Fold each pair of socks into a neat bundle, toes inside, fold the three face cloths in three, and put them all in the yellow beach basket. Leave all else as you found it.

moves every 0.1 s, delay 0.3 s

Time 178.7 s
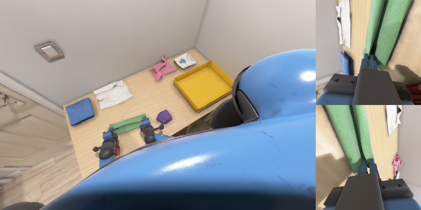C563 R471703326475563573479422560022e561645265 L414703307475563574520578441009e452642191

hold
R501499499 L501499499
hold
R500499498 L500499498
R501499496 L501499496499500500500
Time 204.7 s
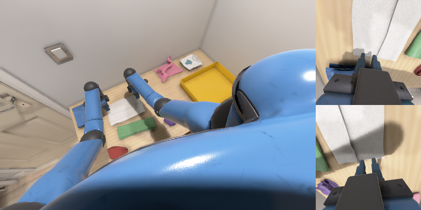C563 R455697371502600495456506590022e504630312 L403697345502600495544494410022e426632272

L499499501
hold
hold
R499505502500500500512 L499506501500500500512
R497511504 L498512502
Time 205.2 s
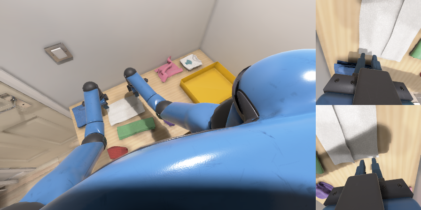C563 R454695372500600500456500590022e505631311 L402695347500600500544500410022e426633271

R497516505 L496516503
R497518505500499500500 L495518504
R497517505 L496517503
R498515503 L498515502
R499511501 L499511501
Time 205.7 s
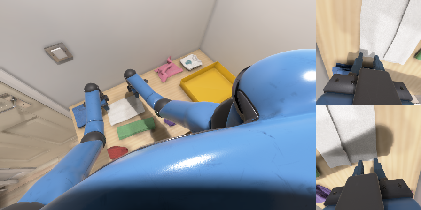C563 R452703375500600500455500590034e503628314 L400703348500600500544500410034e425631273

R500509500 L500509500
R500506500 L500506500
R500504500 L500504500500499500500
L500502500
hold
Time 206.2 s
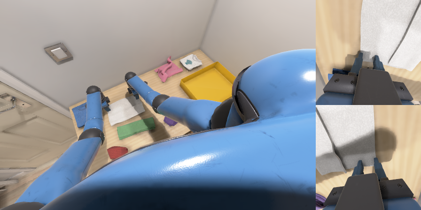C563 R452708375500600500455500589034e501626317 L399708349500600500544500410034e424629275

R500502500
hold
R500501500500500500497 L501502500500500500497
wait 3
R500501500500500500497 L500502500500500500497
hold
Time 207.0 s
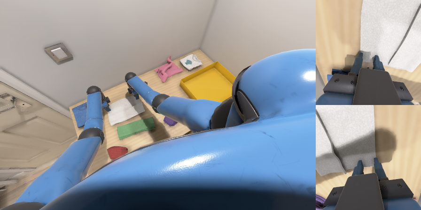C563 R452708376500600500455500589031e500625317 L399709349500600500545500411032e424629276

R500502500500500500497 L500501499500500500497
hold
R500501500500500500497 L500502500500500500497
hold
R500502500500500500497 L500502500500500500497
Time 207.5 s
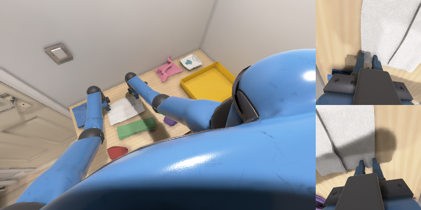C563 R452708376500600500455500589025e500625317 L399708349500600500545500411026e424629276

hold
R500501500500500500497 L500502500500500500497
hold
R501502500500500500497 L500502499500500500497
hold
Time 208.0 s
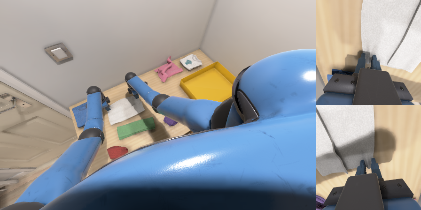C563 R452708376500600500455499589017e500625317 L399709349500600500545501411018e424629276

R500501500500500499497 L500502499500500500497
hold
R500502500500500500497 L500502500499500500497
hold
R501501500500500500497 L500502500500500500497
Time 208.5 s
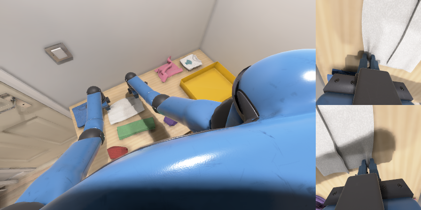C563 R452708376500600501455500589011e500625317 L399708349500600501545501411012e424630275

hold
hold
hold
hold
R501498499500500500507 L500498498500500500507
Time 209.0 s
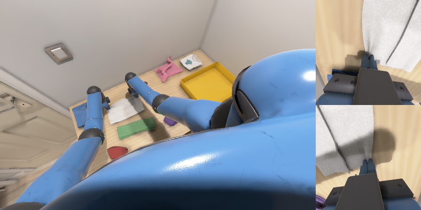C563 R452708376500600501455499589004e500626317 L399709349500600500545501411005e424629276

R501494498 L501494497501500500500
R502489496502500501500 L502490496502500501500
R503486493503500502500 L503487494503500502500
R504485491504500502500 L504486492504500502500
R504485491505500502500 L504486491505500502500
R505487488508500504500 L505487489508500504500
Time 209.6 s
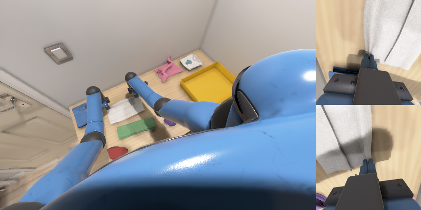C563 R453703373498600504455495589005e504631311 L400704347498600504545505411005e426633270

R507487485511501505500 L507488486511500506500
R509489482514501507500 L508489483514501507500
R509491481516500508500 L509491482515501508500
R508495482516500507500 L508495483515500508500
R507500486515500507500 L507500486514500507500
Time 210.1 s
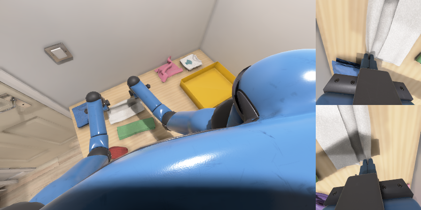C563 R457696365488596524458474587005e516642295 L404697339488596524543527414005e433643251

R506503489513500507500 L506503489513500506500
R505504490512500506500 L505504491513500506500
R504505490512500506500 L504504491512500506500
R505505490511500505500 L504505490511501505500
R504506490510500505500 L505506491511501505500
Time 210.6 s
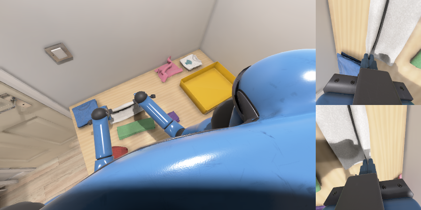C563 R460696359478586545462450578005e531647277 L407697333477586545538550423005e440648229

R504508491510500505500 L504507492510500505500
R504510492509500505500 L503508493509500504500
R503510493508500504500 L503509493508500504500
R502509495507500503500 L503509494506500503500
R502506497505500502500 L502507496505500502500
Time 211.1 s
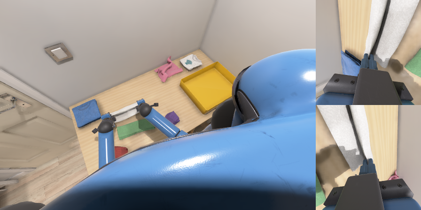C563 R462700354470574561468432566005e541648268 L409701328470574561532568434005e443648215

R502503498
R500501499
hold
hold
R500499500500500500517 L500500500500500500517
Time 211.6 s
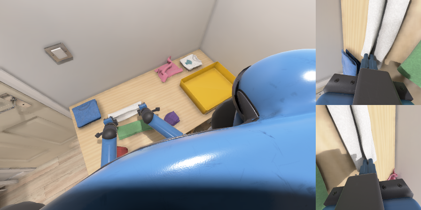C563 R463703352468568566470427561005e544648266 L410703327468568566530573439005e444647211

hold
hold
hold
hold
hold
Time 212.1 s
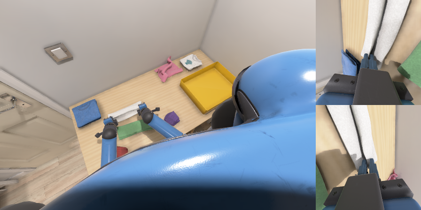C563 R463703352468568566470427561022e544648266 L410704327468568566530573439011e444647211

hold
L500499499
R501500499
hold
R501499499 L501500499
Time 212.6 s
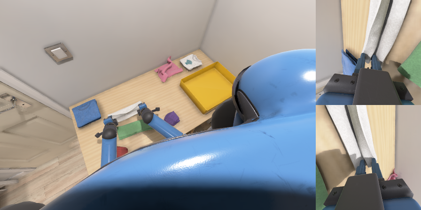C563 R463703352468568566470427561022e544648266 L410703326468568566530573439022e444647211

R502499497 L502500497499500500500
R503500494499500499500 L503499494
R504500490497500499500 L504499490497500499500
R505500488495500498500 L506500488496500498500
R506499487495500497500 L507500487495500497500
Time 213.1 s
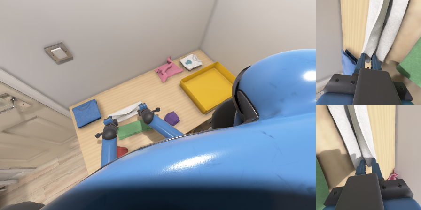C563 R464703350468569565470427562022e546648265 L411703325468569565530573438022e444647210

R506499488494500497500 L506499488494500497500
R505500490493500497500 L505500490493500497500
R504500493493500497500 L504500493492500496500
R502496497491500496500 L502495497491500495500
R500490500489500494500 L500490500489500495500
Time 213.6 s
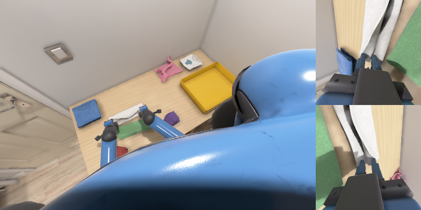C563 R467703344472577558466436569022e548647264 L414703319471577558534564431022e445647207

R499484502486500493500 L499485502487500494500
R498481502485500493500 L498481503485500493500
R498481502487500494500 L499481502486500493500
R499484502489500495500 L499483502489500495500
R500490501493500497500 L499490501494500497500
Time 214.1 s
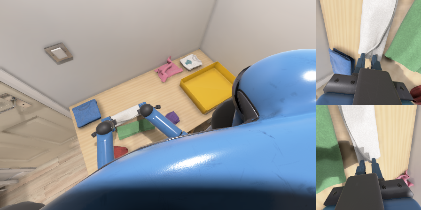C563 R467696344482591537460459582022e540648269 L414696318482591537540541418022e443648217

L500496500
hold
R500499500
hold
B501496500
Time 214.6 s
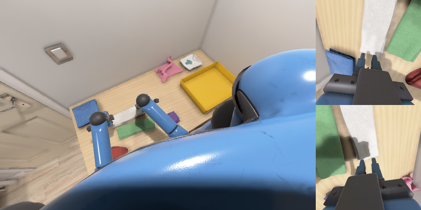C563 R467692344485595529459467585022e535648274 L414692318486594530542533415022e441648224

B501487500
B501476500
R504500501500500500500 B502466500
B502457500
B502450500
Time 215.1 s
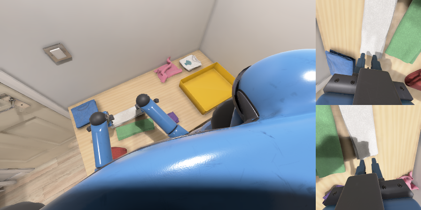C563 R468692345486594529458467585022e537648275 L415693319486594530542533415022e444648225

R501501501 B503446500
B504444501
B503443501
B503445500
B502449500
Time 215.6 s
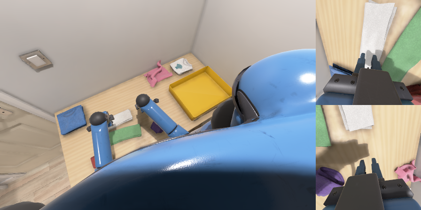C563 R467692344486594529458467585022e534648274 L414692319485594530542533415022e441648224

B502454500
R499499499 B502462500
B502471500
B501482500
B500492500
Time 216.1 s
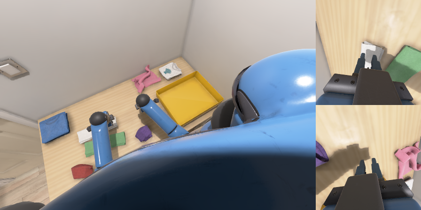C563 R466692344485594529459467585022e532648273 L413692318485594529541533415022e439648223

hold
hold
hold
hold
hold
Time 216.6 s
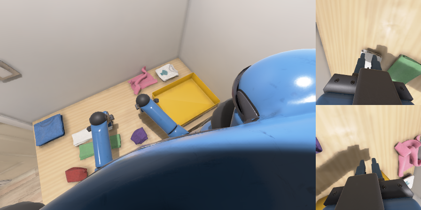C563 R467692344486594529458467585022e535648274 L414692319486594530542533415022e442648225

R501494505500503502528
R500487508500506503500
R499481511500509504500
R500477515499512505500
R501475519499513506500
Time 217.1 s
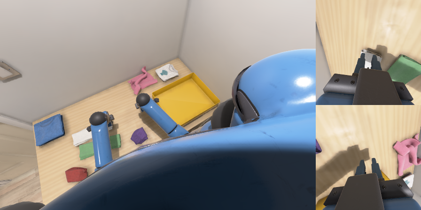C563 R467689346484594530463466587032e534648275 L414692318485594530542533415022e441648224

R501474520499514507500
R501475521499515507500
R501477521499515507500
R501480521500515507500
R501485520500514506500
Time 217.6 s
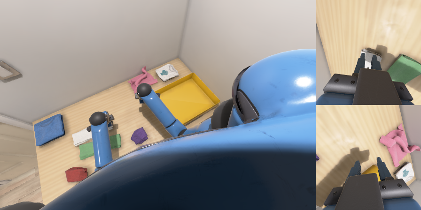C563 R467676356481593533491465593050e529647281 L414692318486594530542533415022e441648224

R501489520499513506500
R501492520499513507500
R502493521500514507500
R503494523500515507500
R503494523500515507500
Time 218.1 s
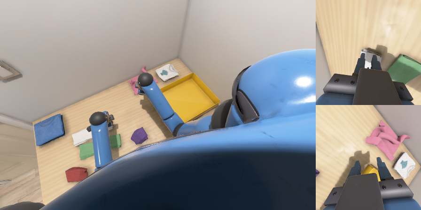C563 R468668368479591537520468592050e525645288 L414692319486594530542533415022e441648224

R503494524499515508500
R503494525499515508500
R503494525500515508500
R503495525500515509500
R504495524499515509500
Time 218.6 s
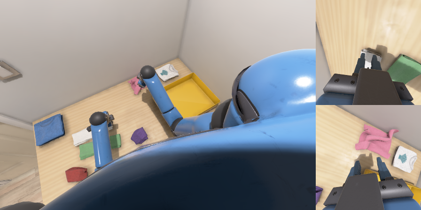C563 R469665381477588542550474582050e523643294 L414692319486594530542533415022e441648224

R504495523500514508500
R503496523500514508500
R503496522499513508500
R503496521500512508500
R503497519500511507500
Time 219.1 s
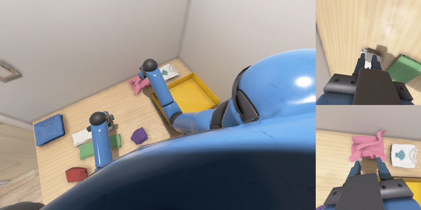C563 R471663394476585547575485565050e522641301 L414692319486594530542533415022e441648224

R503497516500510506500
R502497514500508505500
R502498512500507505500
R502499510500505504500
R501499507500503503500
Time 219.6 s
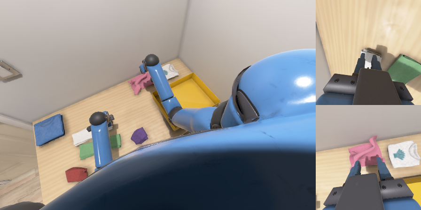C563 R472661405475582552587496548050e521639306 L414692319486594530542533415022e441648224

R500499503500502501500
hold
R500500499500500500500
hold
hold
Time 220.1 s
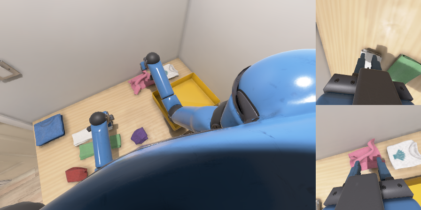C563 R473661408475581553590500543050e521638308 L414692319486594530542533415022e441648224

R500502500 L500499500
R500506500e500506500 Le500506501
R500510500e500512501 L500499500e500512502
R500513500e500515501 Le499515503
R500515500e500516500 Le499516504
R500518500e500518500 Le499518505
R500518500e500519500 Le499519505
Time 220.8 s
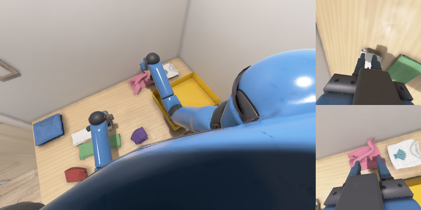C563 R473661408475581553590500543050e521638308 L414688319486594530542533415022e441648225

R500517500e500518500 Le499518505
R500515500e500516500 Le499516505
R500514500e500514500 Le499514505
R500511499e500511500 L500501500e499511504
R500507499e500507500 Le499507503
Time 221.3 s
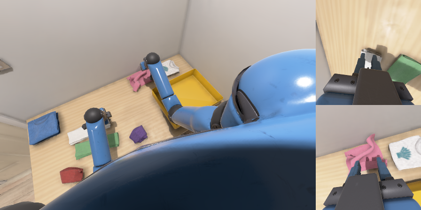C563 R473661408475581553590500543050e521639308 L414679318486594530542533415022e441649227

hold
hold
hold
hold
R499505510501499501514
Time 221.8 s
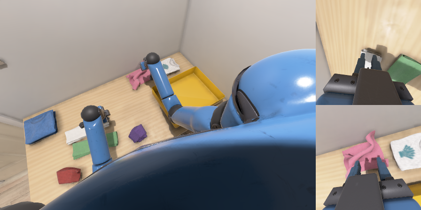C563 R473661408475581553590500543050e521638308 L414675319486594530542533415022e440648229

R497511521503498502500
R495514529505498502500
R493516532505498502500
R493517530504498502500
R493516527504498502500
R494514521504498502500
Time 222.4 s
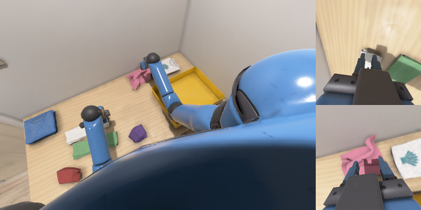C563 R471666417471578556589500545064e520635314 L414675319486594530542533415022e440648229

R495513517
R495513514502499501500
R495512513
R496511511
R496510509501500500500
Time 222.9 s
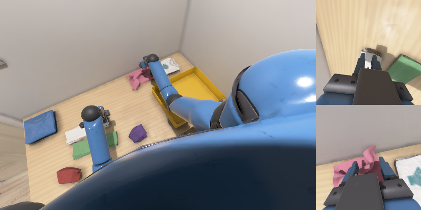C563 R467676431467573559587500549064e517629322 L414675319485594530542533415022e440648229

R497508506
R498504504501499501500
R499502502
hold
hold
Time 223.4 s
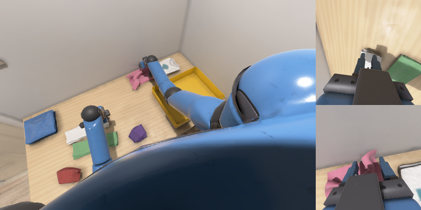C563 R465681435466573560587500549064e515624327 L414675319486594530542533415022e440648229

hold
R498502502
R497504504
R496504505
R497504505
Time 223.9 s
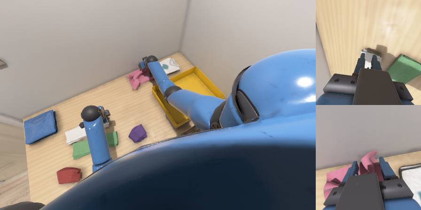C563 R464682436465572560587500549064e515623328 L414675319486594530542533415022e440648229

R498502503
hold
hold
hold
hold
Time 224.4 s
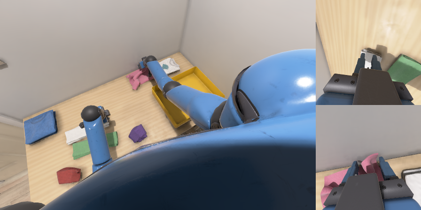C563 R463683438465572560587500549064e513619331 L414675319486594530542533415022e440648229

hold
R500499500500500500497
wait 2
R500500500500500500497
hold
R500500500500500500497
hold
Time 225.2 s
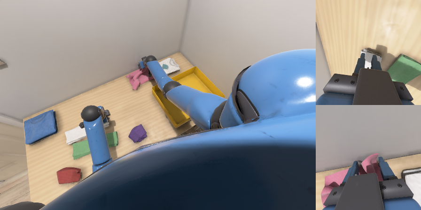C563 R463683438465572560587500549058e513619332 L414675319486594530542533415022e440648229

R500499500500500500497
hold
R500499500500500500497
hold
R500500500500500500497
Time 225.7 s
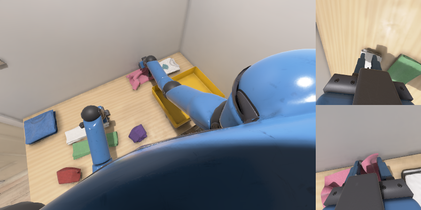C563 R463683438465572560587500549052e513619332 L414675319486594530542533415022e440648229

hold
R500500499500500500497
hold
R500500500500500500497
hold
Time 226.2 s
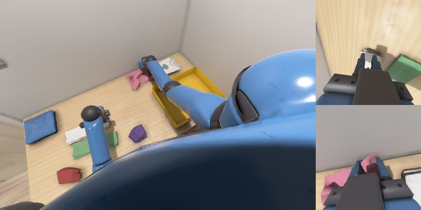C563 R463683438465572560587500549043e513619332 L414675319486594530542533415022e440648229

R501499500500500500497
hold
R500500500500500500497
hold
R500499500501500500497
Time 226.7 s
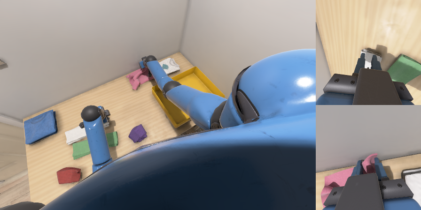C563 R463683438465572560587500549037e513619331 L414675319486594530542533415022e440648229

hold
R500500499500500500497
hold
R500500500500500500497
hold
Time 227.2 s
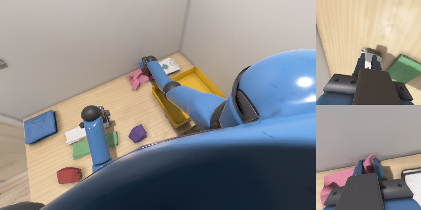C563 R463683438465572560587500549028e513620331 L414675319486594530542533415022e440648229

R500499500500500500497
hold
R500500500500500500497
hold
R500499500500500500497
